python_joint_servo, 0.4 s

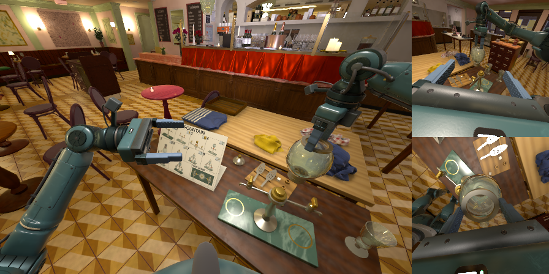R joints 101 62 -83 98 -83 106 4, 452 -336 1176, 0 0 -100, 55 -83 0, 80. L joints 27 34 -12 121 108 -64 136, 402 69 1225, 9 -99 -7, -99 -9 -11, 110. Torso joints 494. Base. Head 0 36. Camera 117 0 1437, 81 0 -59, 0 -100 0
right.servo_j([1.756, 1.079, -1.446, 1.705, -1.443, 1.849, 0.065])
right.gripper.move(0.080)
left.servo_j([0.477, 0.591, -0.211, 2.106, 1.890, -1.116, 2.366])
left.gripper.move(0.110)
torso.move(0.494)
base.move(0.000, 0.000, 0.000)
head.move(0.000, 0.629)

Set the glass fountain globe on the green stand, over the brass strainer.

right.servo_j([1.770, 1.033, -1.389, 1.914, -1.344, 1.866, 0.107])
right.gripper.move(0.070)
left.servo_j([0.476, 0.591, -0.211, 2.107, 1.889, -1.115, 2.366])
